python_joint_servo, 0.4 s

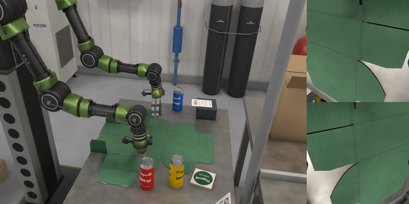R joints 0 15 73 -10 -80 -90, 589 -167 71, 10 50 -86, -10 86 49, 126, tips 0 -75 146, 12 74 147, -12 74 147. L joints -3 13 75 -11 -81 -83, 581 147 69, 14 -50 -86, 4 87 -50, 126, tips 0 75 145, 12 -74 147, -12 -74 147. Torso joints 738. Base. Camera 797 -1140 943, -16 84 -52, 98 19 1
right.servo_j([-0.005, 0.268, 1.270, -0.174, -1.393, -1.569])
right.gripper.move(0.126)
right.move_thumb(0.000, -0.075, 0.146)
right.move_index(0.012, 0.074, 0.147)
right.move_middle(-0.012, 0.074, 0.147)
left.servo_j([-0.052, 0.235, 1.309, -0.188, -1.420, -1.453])
left.gripper.move(0.126)
left.move_thumb(0.000, 0.075, 0.145)
left.move_index(0.012, -0.074, 0.147)
left.move_middle(-0.012, -0.074, 0.147)
torso.move(0.738)
base.move(0.000, 0.000, 0.000)

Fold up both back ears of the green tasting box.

right.servo_j([-0.055, 0.290, 1.172, -0.184, -1.329, -1.505])
left.servo_j([-0.098, 0.259, 1.213, -0.196, -1.358, -1.393])
